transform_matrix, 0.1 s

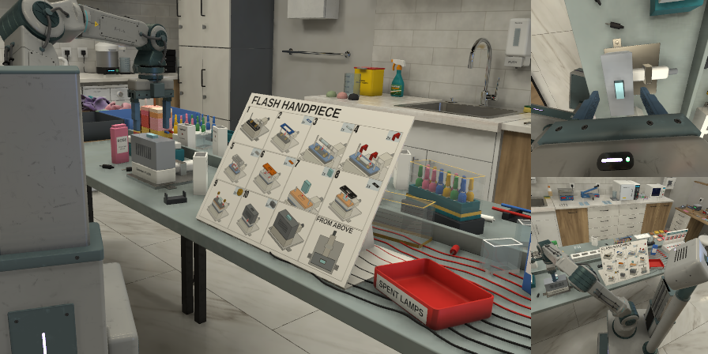R 526 -253 152, 0 1 -100, 34 -94 -1, 75. Base. Camera -893 -50 384, 91 -34 -25, -34 -94 2
matrix: 0.939 0.343 -0.003 0.526 0.343 -0.939 0.013 -0.253 0.001 -0.013 -1.000 0.152; gripper: 0.075
base: 0.000 0.000 0.000

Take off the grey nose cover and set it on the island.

matrix: 0.936 0.351 0.001 0.526 0.351 -0.936 0.011 -0.253 0.004 -0.010 -1.000 0.149
